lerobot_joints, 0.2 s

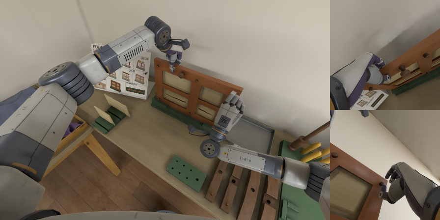R joints 40 40 -83 104 -82 -105 98, 547 -235 298, 87 -49 5, -5 3 100, 11, tips 17 28 107, 17 65 107, 6 44 74, -10 40 66, -22 39 59. L joints 82 13 -72 63 64 -66 19, 714 3 309, 0 0 -100, -87 50 0, 19, tips 16 -32 126, 21 -66 128, 3 -66 128, -10 -40 66, -22 -39 59. Torso joints 830. Base. Head 4 50. Camera 126 5 697, 64 5 -77, 7 -100 0
{"right_j1.pos": 39.5, "right_j2.pos": 40.4, "right_j3.pos": -83.1, "right_j4.pos": 103.7, "right_j5.pos": -82.1, "right_j6.pos": -105.0, "right_j7.pos": 97.7, "right_grip.pos": 12, "right_thumb_x.pos": 17.2, "right_thumb_y.pos": 28.2, "right_thumb_z.pos": 106.5, "right_index_x.pos": 17.5, "right_index_y.pos": 65.4, "right_index_z.pos": 107.3, "right_middle_x.pos": 6.2, "right_middle_y.pos": 43.8, "right_middle_z.pos": 74.0, "right_ring_x.pos": -9.6, "right_ring_y.pos": 40.5, "right_ring_z.pos": 66.3, "right_little_x.pos": -21.6, "right_little_y.pos": 39.3, "right_little_z.pos": 59.3, "left_j1.pos": 81.9, "left_j2.pos": 13.3, "left_j3.pos": -71.7, "left_j4.pos": 63.0, "left_j5.pos": 64.0, "left_j6.pos": -65.7, "left_j7.pos": 18.6, "left_grip.pos": 19, "left_thumb_x.pos": 15.6, "left_thumb_y.pos": -32.0, "left_thumb_z.pos": 126.1, "left_index_x.pos": 21.0, "left_index_y.pos": -65.8, "left_index_z.pos": 127.6, "left_middle_x.pos": 2.7, "left_middle_y.pos": -65.6, "left_middle_z.pos": 128.3, "left_ring_x.pos": -9.6, "left_ring_y.pos": -40.2, "left_ring_z.pos": 66.2, "left_little_x.pos": -21.5, "left_little_y.pos": -39.2, "left_little_z.pos": 59.2, "t1.pos": 830.3, "forward.pos": 0.0, "left.pos": 0.0, "turn_left.pos": 0.0, "pan.pos": 4.1, "tilt.pos": 50.1}

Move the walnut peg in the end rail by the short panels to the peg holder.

{"right_j1.pos": 39.5, "right_j2.pos": 40.4, "right_j3.pos": -83.0, "right_j4.pos": 103.6, "right_j5.pos": -82.1, "right_j6.pos": -105.0, "right_j7.pos": 97.7, "right_grip.pos": 12, "right_thumb_x.pos": 17.1, "right_thumb_y.pos": 27.8, "right_thumb_z.pos": 106.4, "right_index_x.pos": 17.0, "right_index_y.pos": 65.5, "right_index_z.pos": 107.3, "right_middle_x.pos": 6.2, "right_middle_y.pos": 43.8, "right_middle_z.pos": 74.1, "right_ring_x.pos": -9.7, "right_ring_y.pos": 40.5, "right_ring_z.pos": 66.3, "right_little_x.pos": -21.5, "right_little_y.pos": 39.3, "right_little_z.pos": 59.2, "left_j1.pos": 81.8, "left_j2.pos": 13.2, "left_j3.pos": -71.7, "left_j4.pos": 62.7, "left_j5.pos": 64.0, "left_j6.pos": -65.7, "left_j7.pos": 18.6, "left_grip.pos": 4, "left_thumb_x.pos": 15.4, "left_thumb_y.pos": -57.0, "left_thumb_z.pos": 118.1, "left_index_x.pos": 20.5, "left_index_y.pos": -56.4, "left_index_z.pos": 125.3, "left_middle_x.pos": 3.6, "left_middle_y.pos": -54.1, "left_middle_z.pos": 124.3, "left_ring_x.pos": -9.6, "left_ring_y.pos": -39.7, "left_ring_z.pos": 65.5, "left_little_x.pos": -21.4, "left_little_y.pos": -39.3, "left_little_z.pos": 59.2, "t1.pos": 830.2, "forward.pos": -0.1, "left.pos": 0.0, "turn_left.pos": 0.0, "pan.pos": 4.1, "tilt.pos": 50.1}
